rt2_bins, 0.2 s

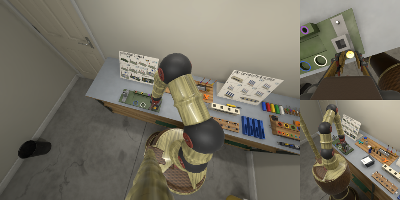R 355 265 50, 0 0 -100, -26 -96 0, 34. Base. Camera 32 214 1011, 37 12 -92, 31 -95 0

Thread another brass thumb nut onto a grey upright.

0 128 128 129 128 128 128 178 128 128 128
